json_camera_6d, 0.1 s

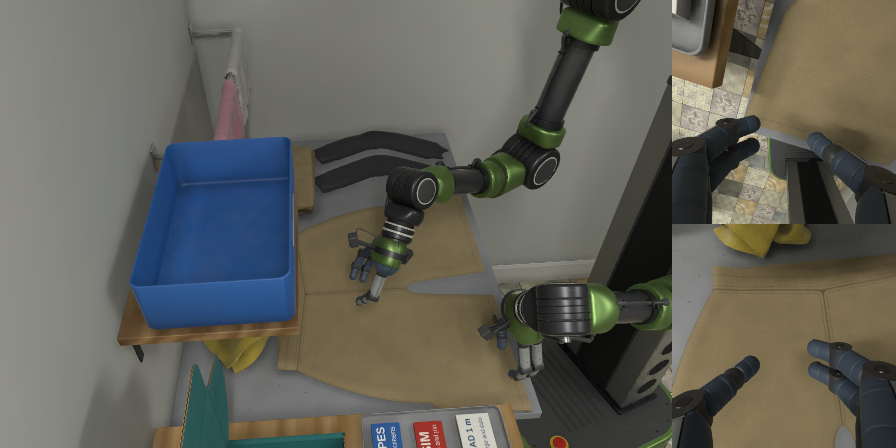R 50 128 1157, -42 65 63, -4 -71 70, 44, tips 0 -31 145, 12 30 147, -12 30 147. L 318 241 1037, 3 73 69, -29 -65 70, 43, tips 0 30 145, 12 -30 146, -12 -30 146. Base. Camera 1001, -3 -73 -68
{"right": {"position": [0.050, 0.128, 1.157], "rotation": [-0.904, -0.273, -0.327, -0.039, -0.711, 0.702], "gripper": 0.044, "thumb": [0.000, -0.031, 0.145], "index": [0.012, 0.030, 0.147], "middle": [-0.012, 0.030, 0.147]}, "left": {"position": [0.318, 0.241, 1.037], "rotation": [-0.955, 0.222, -0.195, -0.294, -0.651, 0.700], "gripper": 0.043, "thumb": [0.000, 0.030, 0.145], "index": [0.012, -0.030, 0.146], "middle": [-0.012, -0.030, 0.146]}, "base": [0.000, 0.000, 0.000]}

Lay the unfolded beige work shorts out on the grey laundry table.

{"right": {"position": [0.012, 0.154, 1.150], "rotation": [-0.905, -0.266, -0.333, -0.040, -0.725, 0.688], "gripper": 0.043, "thumb": [0.000, -0.030, 0.145], "index": [0.012, 0.029, 0.147], "middle": [-0.012, 0.029, 0.147]}, "left": {"position": [0.320, 0.252, 1.043], "rotation": [-0.956, 0.221, -0.195, -0.293, -0.651, 0.700], "gripper": 0.044, "thumb": [0.000, 0.031, 0.145], "index": [0.012, -0.030, 0.146], "middle": [-0.012, -0.030, 0.146]}, "base": [0.000, 0.000, 0.000]}
